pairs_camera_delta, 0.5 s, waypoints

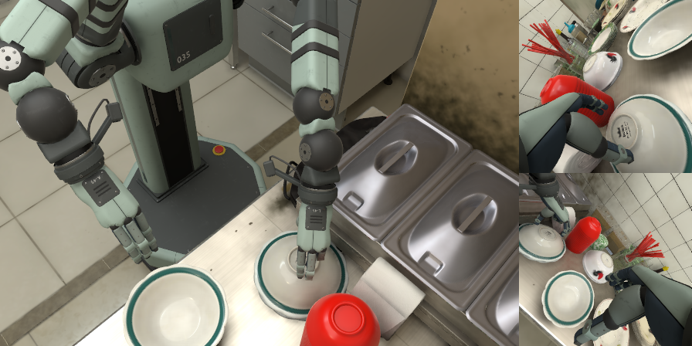R -192 79 711, 0 58 82, 69 59 -41, 81, tips 13 -10 103, 18 89 104, 3 90 105, -11 90 102. L 81 143 863, 0 58 81, 6 -81 58, 71, tips 13 3 105, 19 -81 105, 5 -82 105, -9 -34 56. Camera 884, 1 -58 -82

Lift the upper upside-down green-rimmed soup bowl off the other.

R: position x=+0 y=+0 z=+0 rotation rx=-0.1 ry=+0.0 rz=+0.0 | L: position x=-3 y=+5 z=+10 rotation rx=+0.1 ry=-0.2 rz=-0.2 grip=+1 thumb thumb_x=+0 thumb_y=+0 thumb_z=+0 index index_x=+0 index_y=-1 index_z=+0 middle middle_x=+0 middle_y=+0 middle_z=+0 ring ring_x=+0 ring_y=+1 ring_z=+0
